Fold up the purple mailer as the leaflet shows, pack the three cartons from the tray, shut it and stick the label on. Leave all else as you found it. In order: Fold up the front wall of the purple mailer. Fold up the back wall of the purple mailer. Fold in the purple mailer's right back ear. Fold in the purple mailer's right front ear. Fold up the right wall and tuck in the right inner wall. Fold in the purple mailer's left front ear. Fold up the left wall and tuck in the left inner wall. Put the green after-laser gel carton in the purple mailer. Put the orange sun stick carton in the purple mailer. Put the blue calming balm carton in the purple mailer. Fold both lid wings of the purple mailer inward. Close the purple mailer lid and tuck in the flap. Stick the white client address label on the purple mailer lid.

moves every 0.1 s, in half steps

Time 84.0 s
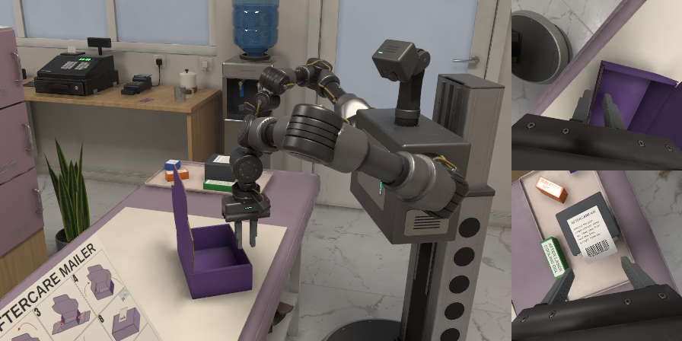C521 R495656703466593516542500591085e561588733 L498661535500600500404500471024e530573486

R504496500e504492497
L503498499
hold
hold
hold
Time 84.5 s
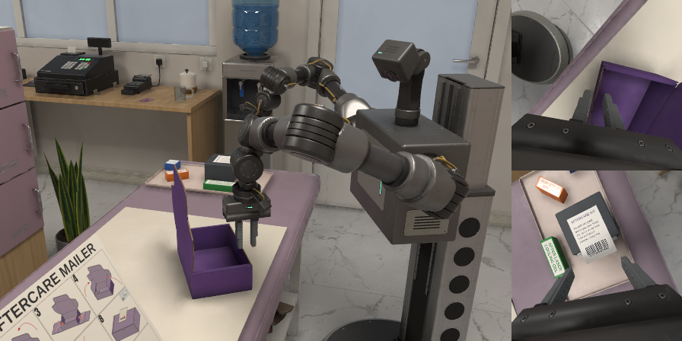C521 R496656703466593516542500591085e562587733 L498661535500600500404500471024e530573486

R500494500e498490499 L501492498e500492500
R500480500e498478499 L501478498e500478500
R500462500e498460499 L500462500e500462500
R500448500e498452499 L502450501e502452501
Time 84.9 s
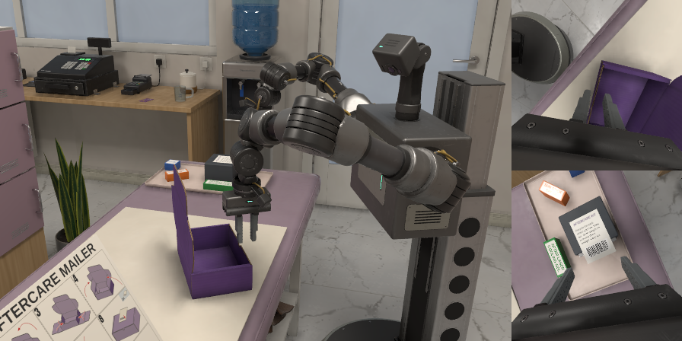C521 R496651703466593516542500591085e562583733 L498656535500600500404500471024e530569485

R500438500e501446498 L500440500e504444500
R500442500e501448498 L500442500e504446500
R500450500e501452498 L500448500e502452501
R500458500e498458499 L500458500e498458499
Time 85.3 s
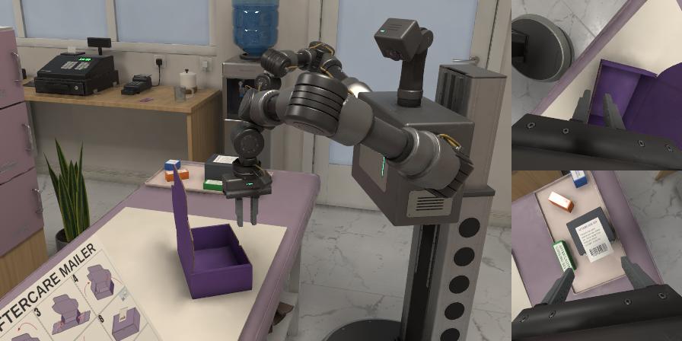C521 R495640703466593516542500591085e562573733 L498645535500600500404500471024e531558486

R500456500e498454499 L500456500e498456499
R501458498e498454499 L500460500e498456499
R501468498e497460501 L500470500e496464500
L501486498
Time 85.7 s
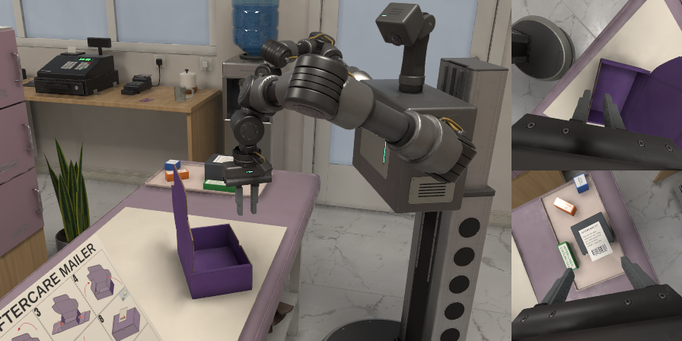C521 R496632703466593516542500591085e561564733 L498638535500600500404500471024e530550486

hold
hold
hold
hold
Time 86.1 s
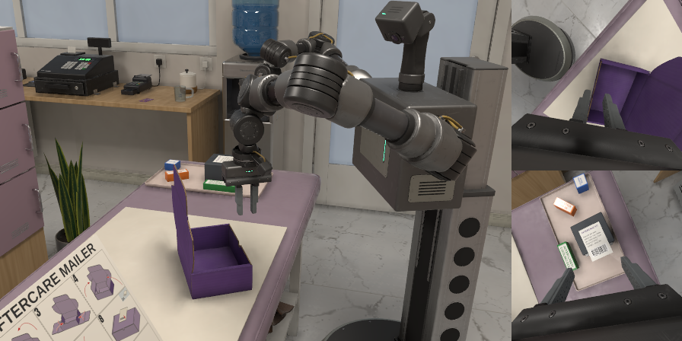C521 R495633703466593516542500591085e561564733 L498638535500600500404500471024e530549485

hold
B501500506
B504500521
B507500539
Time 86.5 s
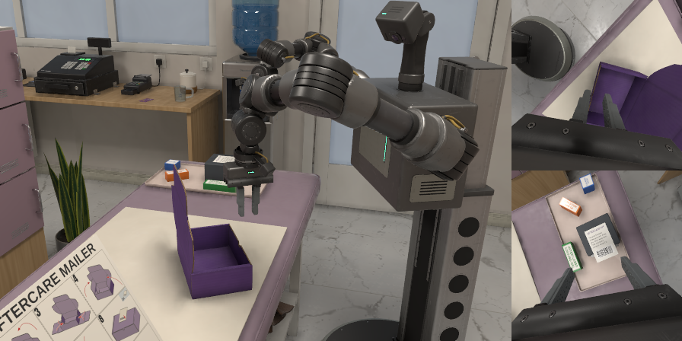C521 R490632698465593514538500592085e557564732 L499638530500600500406500467024e532549483

B509500550
R496498494 L500502496 B509500551
B507500540
B504500522
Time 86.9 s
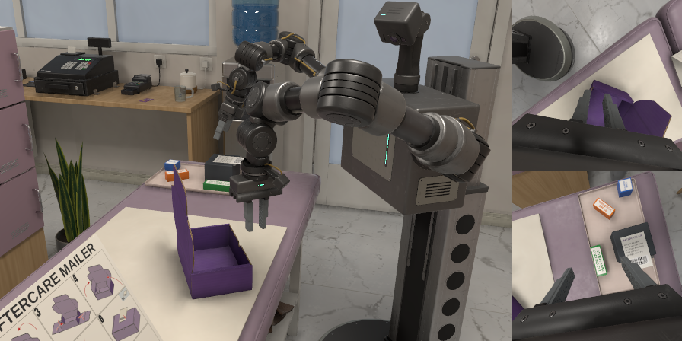C521 R472632679464593510526499597085e534563721 L504638513500600500411501455024e544549472

R504500506
R504500506 L500498504
R503500504
hold
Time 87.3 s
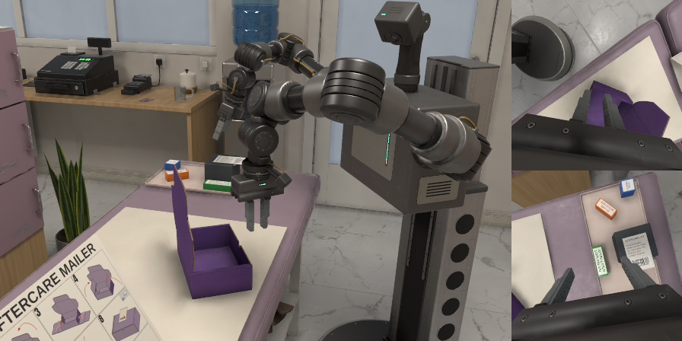C521 R472632679464593510526500597085e532564720 L504638514500600500411500455024e545549471

hold
hold
hold
hold
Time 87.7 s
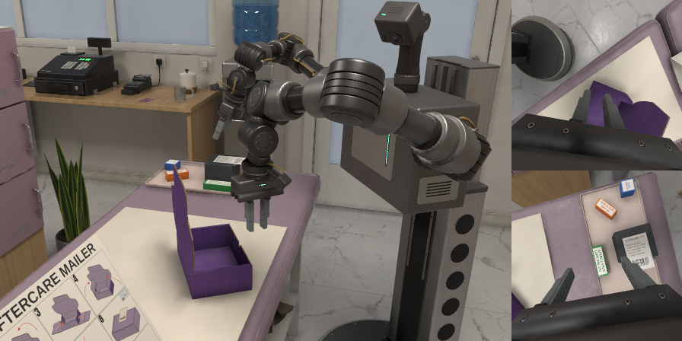C521 R472632679464593510526500597085e532564720 L504638514500600500411500455024e545549471

hold
hold
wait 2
R501544498500500500491e488534506 L499500488500514500500
R499590497500498500483e480564508 L497502474497530501503
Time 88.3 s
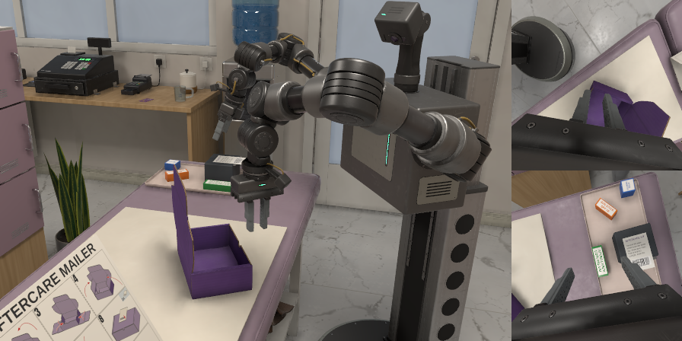C521 R472634679464593510526500597085e531565720 L504638513500600500410500457024e545549471

R501620498e479576508 L496502467497538501500
R498618499499498502485e484572506 L495502469497540501500
R501616498e484566501 L498500468499540502500
R501614498499500502497e485560499 L498502468499540502500
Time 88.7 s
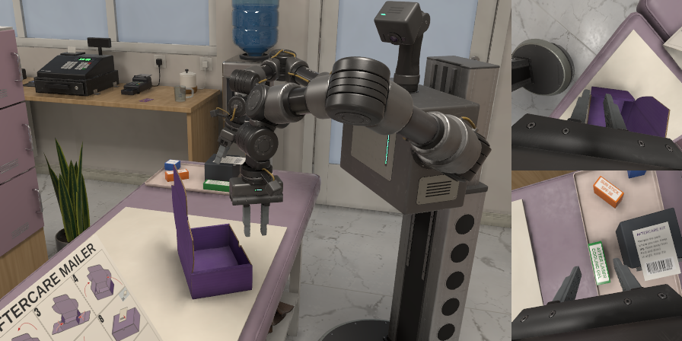C521 R472658679464593510525500597059e527579721 L503638507499600499401499483027e547548468

R501602498e487552498 L497502470497540501500
R501588498e491548500 L495502469496538503500
R500572500499498502500e496536500 L496500467496538503503
R500556500499498502477e496526500 L496500467497538501500
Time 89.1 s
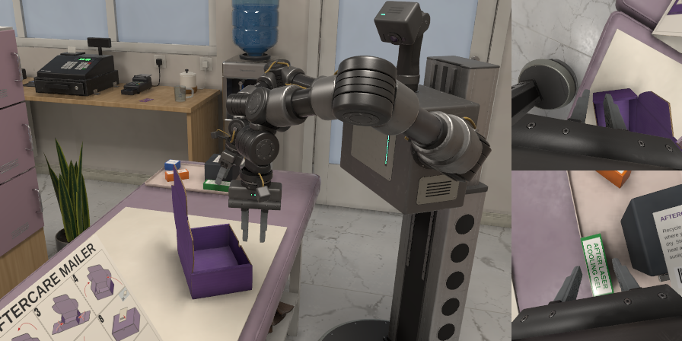C521 R472676678464593510525500597056e525588721 L502639501498600497400498510027e549548466

R501532498e497516501 L496502467497540501500
Re499508502 L496502467499540502500
L495502469499540502500
R502508501499500497500 L495502469497538501500
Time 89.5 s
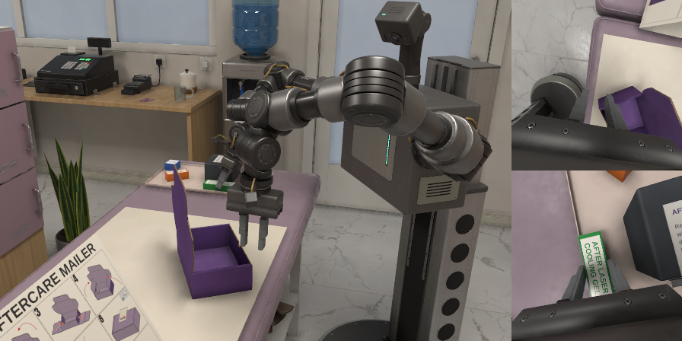C521 R472679678463592509524500597040e525590721 L502639494496600497407497536030e552547463

R500508500499500497492 L495502469497538501500
L497500470497540501503
L494500471496540503500
L494502471496540503504
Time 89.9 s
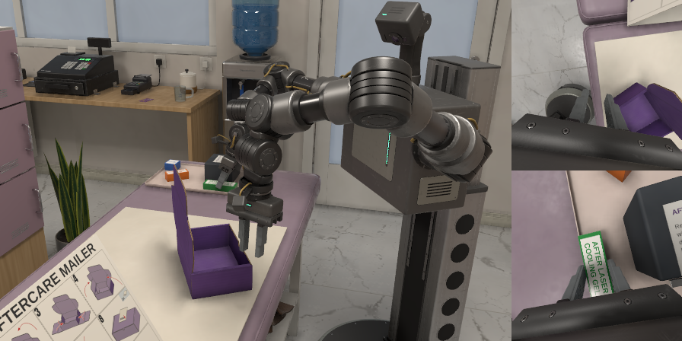C521 R472679678463592509524500597039e525590721 L501639488494600497420497560031e554547460

L494502471497538501500
L495502469497538501500
L492502470497538501500e513514477
L494502471499536502500e510522474
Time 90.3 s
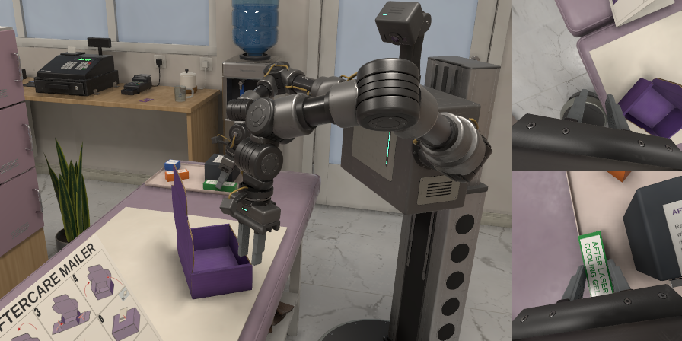C521 R472679678463592509524500597039e525590721 L500640482492600497439498579034e557548457

L496502480499524502500e508518479
hold
hold
hold
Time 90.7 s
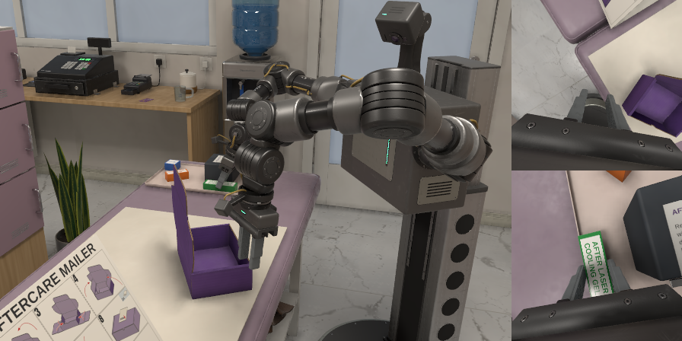C521 R472679678463592509524500597039e525590721 L500640479491600498447497585034e558550454

hold
R498502499500500500500
hold
hold
hold
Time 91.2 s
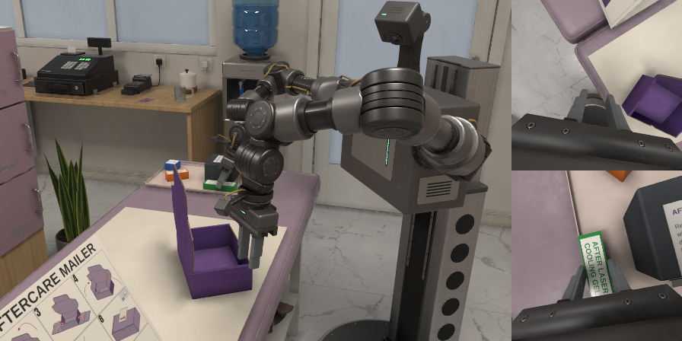C521 R472679678463592509524500597039e525590721 L500640480491600497447498585034e558550455

R500500500
hold
hold
hold
R500502500500500500521
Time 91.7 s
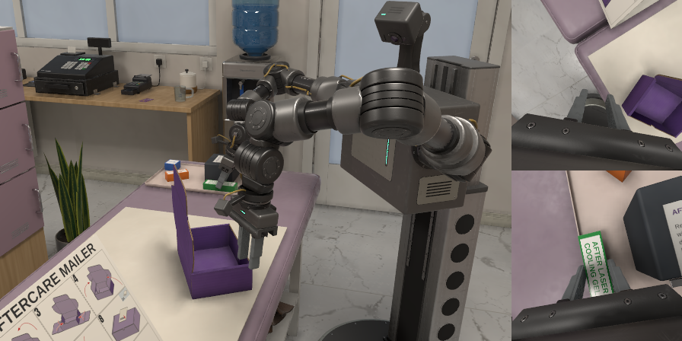C521 R472679678463592509524500597039e525590721 L500640480491600497447498585034e558550454

R500504500
R500508500499500497500
hold
hold
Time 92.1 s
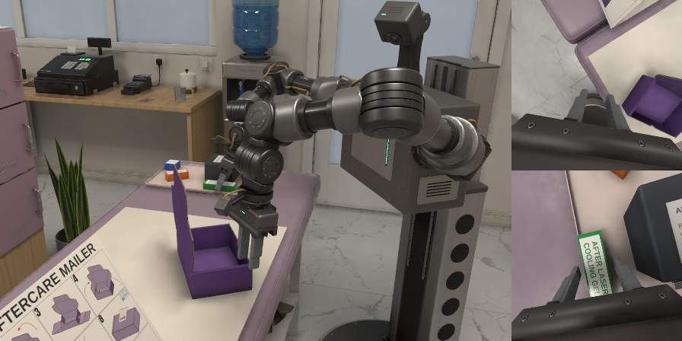C521 R472680678464593509524500597060e524590721 L500640480491600497447498585034e558550454

hold
R501492498500500500508e505510504
R500464500e511502505
R502436501500500500516e516488508
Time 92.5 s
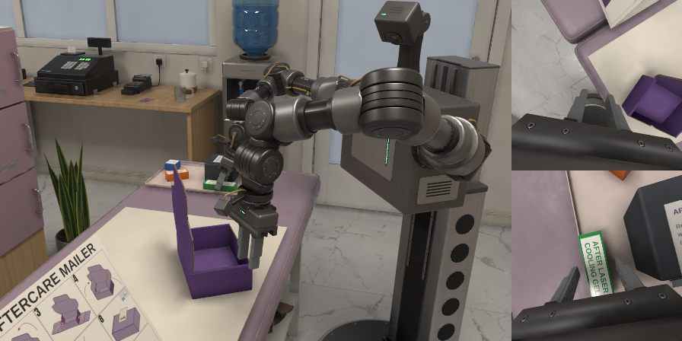C521 R472678678464593509524500597068e525591721 L500640480491600497447498585034e558550455

R498416499
R501414498500500500509
R500416500
R499426502
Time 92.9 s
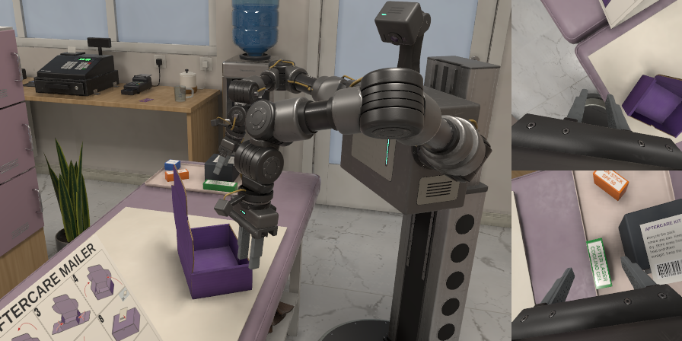C521 R472661678464593508524501597085e528587722 L500640480491600497447498585034e558550455

R500454500
R500480500
hold
hold
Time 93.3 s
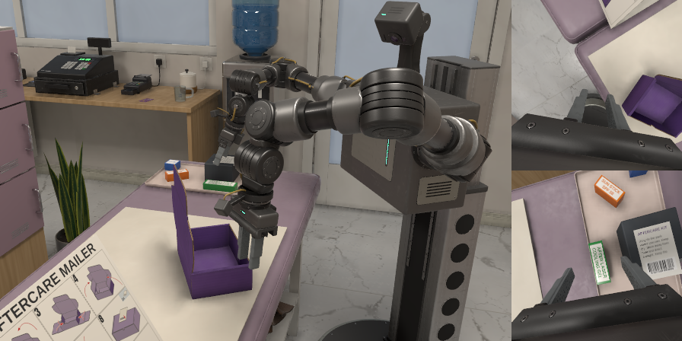C521 R472655678464593509524500597085e528585722 L500640480491600497447498585034e558550455

R500508500500500500479
R501546498e498504499
R501586498502500501471
R500600500
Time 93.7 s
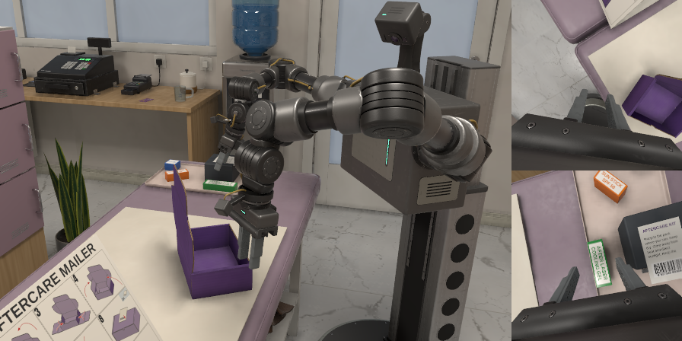C521 R472663678464593509524500597060e527586722 L500640480491600497447498585034e558550455

R501590503
R502572501
R502558501
R500534500
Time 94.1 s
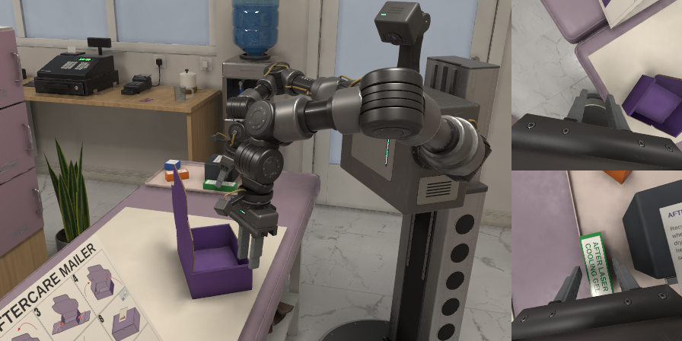C521 R472679678464593510524499597056e525591721 L500640480491600497447498585034e558550455

R500514500
hold
R502500501500500500477
R500498500
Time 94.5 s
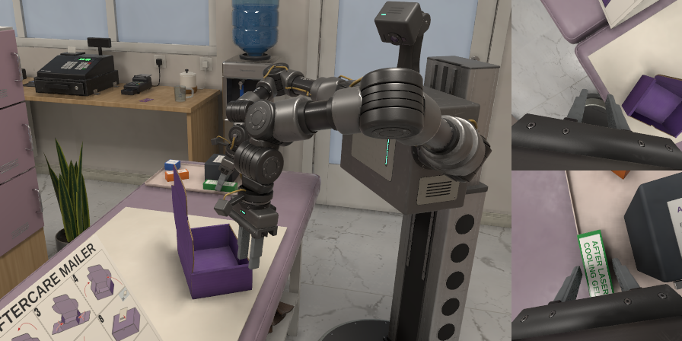C521 R472681678464593509524500597056e524591721 L500640480491600497447498585034e558550455

hold
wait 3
R500500500500500500492
hold
hold
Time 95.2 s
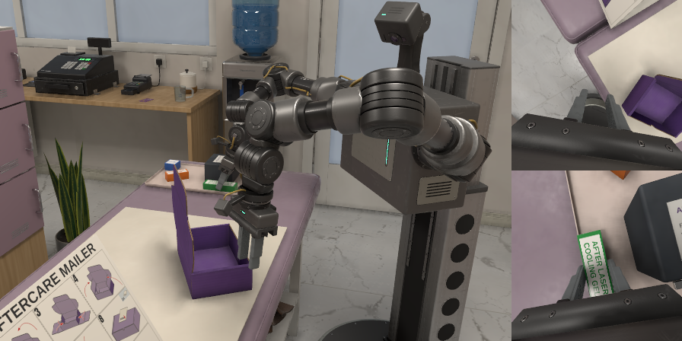C521 R472681678464593510524499597039e524591721 L500640480491600497447498585034e558550455

R500454500
R501408498
R498378490500498500500
R498382477500494500500e492458489
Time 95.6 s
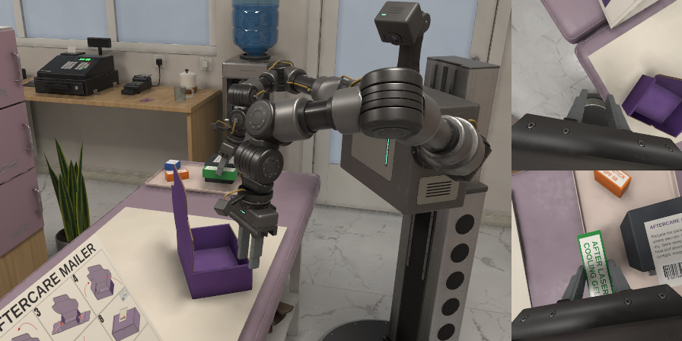C521 R472664677463593509523500597039e526588722 L500640480491600497447498585034e558550455

R493406446500488500500e467444471
R488432413500482500500e443432448
R488460390503478499500e425424429
R487476379500474500500e426428418
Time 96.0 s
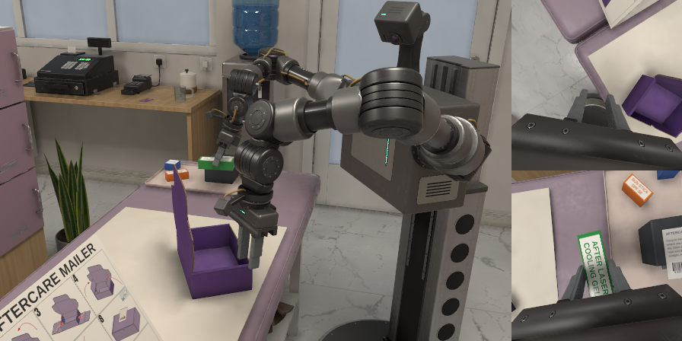C521 R470652660463593505511499599039e517576713 L500640480491600497447498585034e558550455

R488486377500474500500
R489488379500474500500
R489490379500474500500
R488490377498474499500
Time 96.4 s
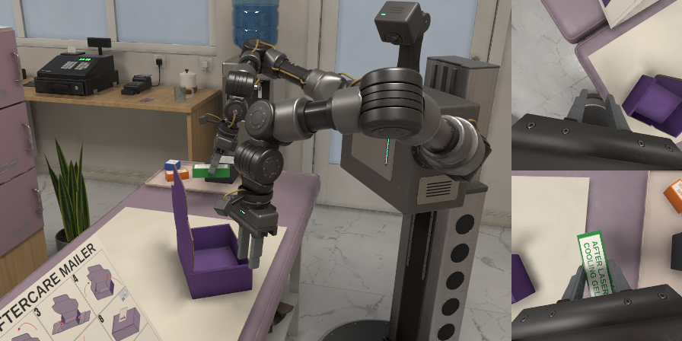C521 R467650636463593499493499600039e503566695 L500640480491600497447498585034e558550455

R491490374498474499500
R493492375497476501500e455476399
R498496379499480502500
R502498379500484500500
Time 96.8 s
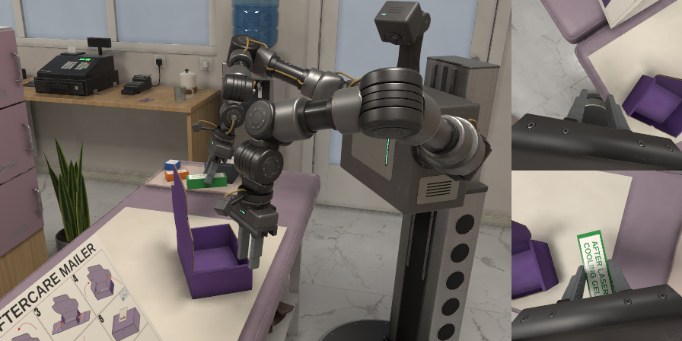C521 R466649612463593493478499598039e493562675 L500640480491600497447498585034e558550455

R507500377500486500500
R510504376500488500500
R515508379e481496382
R519510381497496501500e489498378
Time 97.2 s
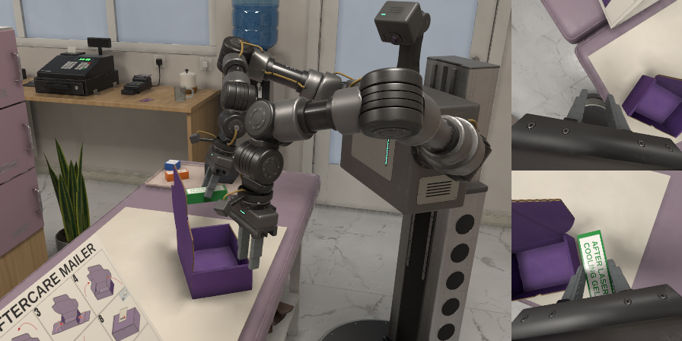C521 R468650588464593490472499596039e487561652 L500640480491600497447498585034e558550455

R524512381e496500378
R525512381
R526512384
R524514383
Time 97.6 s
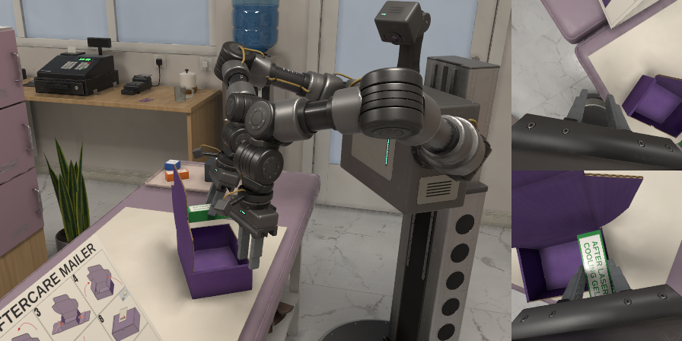C521 R473653564464593490471500596039e487562628 L500640479491600497447498585034e558550455

R524514383
R524514383
R526514384
R525520388e543522392
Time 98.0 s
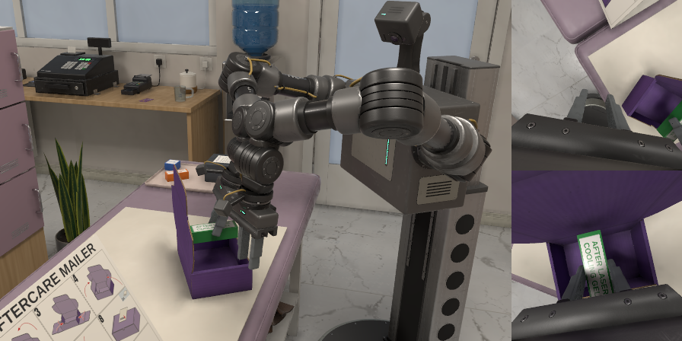C521 R477656541464593490471500596039e492566606 L500640480491600497447498585034e558550455

R518546407
R508574433
R500592467e505580462
R495594487
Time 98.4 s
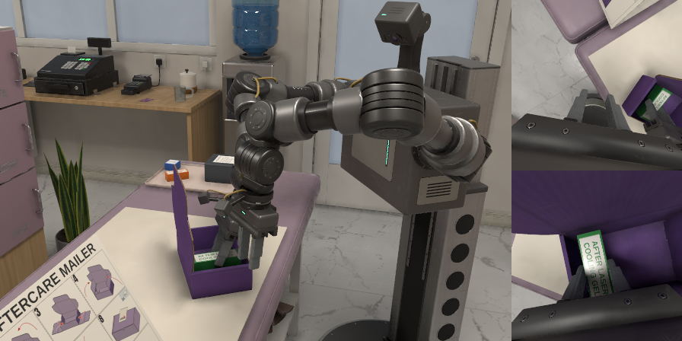C521 R479670529464593490471500596039e497577591 L500640479491600497447498585034e558550455

R495576502
R498552504
R501524503
hold
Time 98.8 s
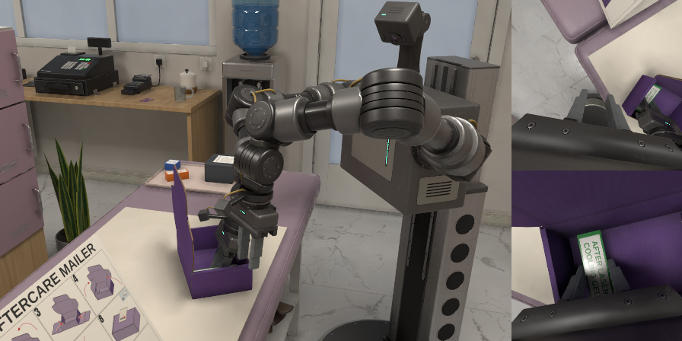C521 R479679529464593489471500596039e497586590 L500640479491600497447498585034e558550455

hold
hold
R499500502500500500511
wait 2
R500500500
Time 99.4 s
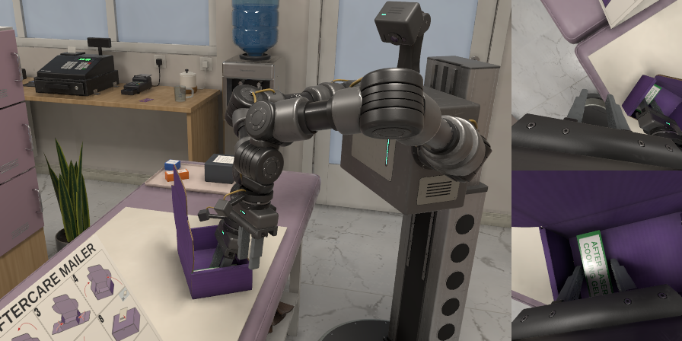C521 R478680529464593489471500596050e497586590 L500640480491600497447498585034e558550455

hold
hold
R503476499
R508434502
R510400511
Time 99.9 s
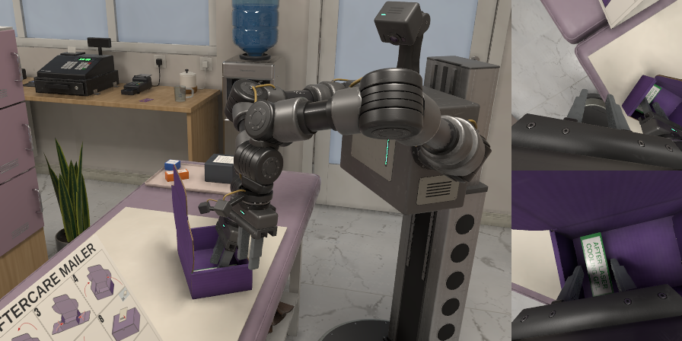C521 R479672530464593489471500596050e497582590 L499640479491600497447498585034e558550455

R509390527
R500408551500500500506
R488436581e481426573
R477462604503500499510e478432589
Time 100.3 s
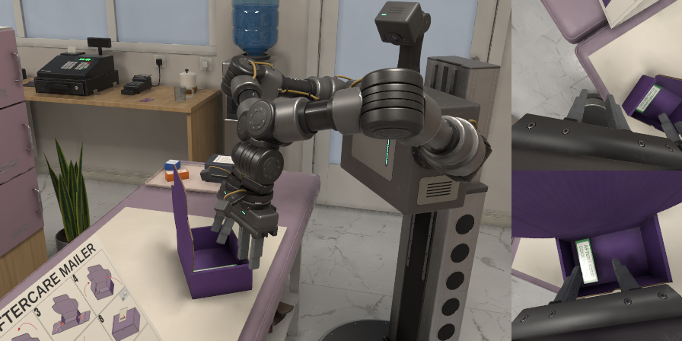C521 R479656541463592489471500596060e494568600 L500640479491600497447497585034e558550454

R475476614e473454598
R474480616501500498504e471472608
R475484614e475478612
R474484611500500500504
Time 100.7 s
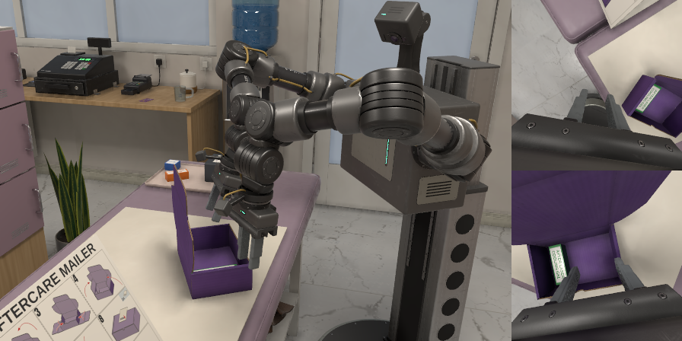C521 R474652563464593489471500596068e489560621 L500640480491600497447498585034e558550454

R475482614
R474482611501500498504
R474482611
R474486611500502500503
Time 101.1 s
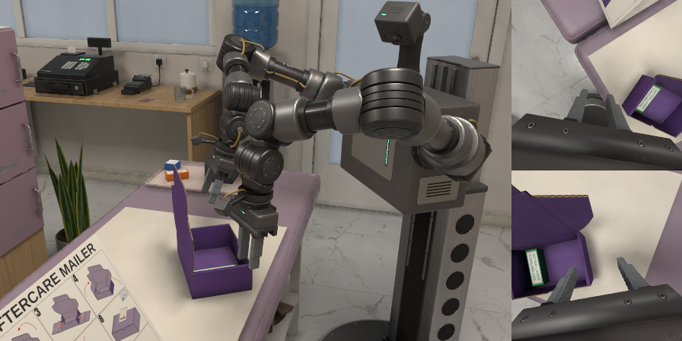C521 R469648585464593489471500596075e488558644 L500640480491600497447498585034e558550454

R473486613502500501500e515496618
R471490612e520502616
R470494610e525510616
R467498611500498500504e531518617
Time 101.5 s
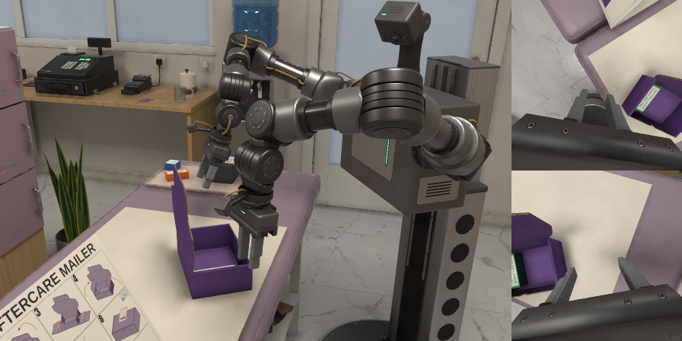C521 R463647607464593489470500595079e491559668 L500640480491600497447497585034e558550454

R465500612e538522616
R463502611500498500500e542528608
R464506609500496500500e544530598
R462508608
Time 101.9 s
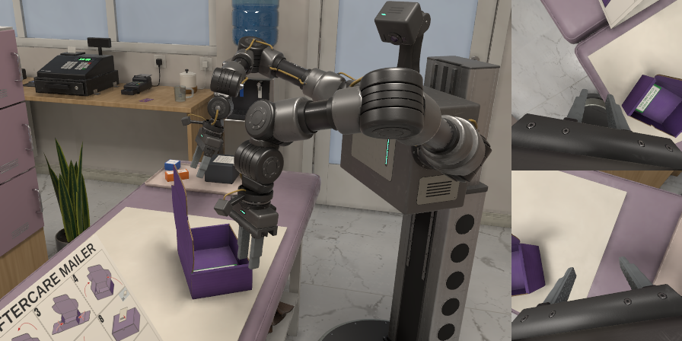C521 R456647629464593488468500595079e500564689 L500640480491600497447498585034e558550454

R462510608500496500500
R462512608500496500500
R461512610502496501500
R461512610502496501500
